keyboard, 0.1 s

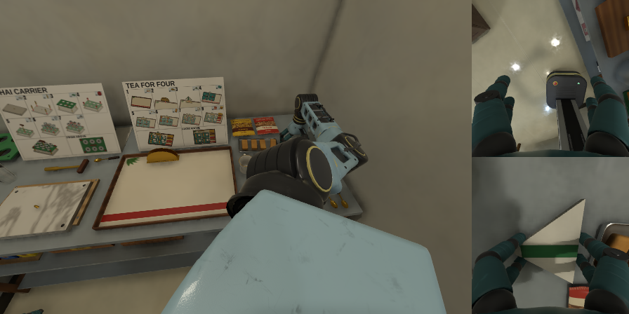R 272 585 599, 0 100 0, -99 0 -10, 73, tips 19 -43 131, 19 46 131, -19 46 131, -19 -45 131. L -439 501 -79, 0 100 0, 40 0 92, 112, tips 19 66 131, 19 -66 131, -19 -66 131, -19 66 131. Base. Head -67 49. Camera 1399, 0 75 66, 100 0 0

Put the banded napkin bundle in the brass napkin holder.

R> x33 thumb 0 4 0 index 0 -5 0 middle 0 -5 0 ring 0 5 -1
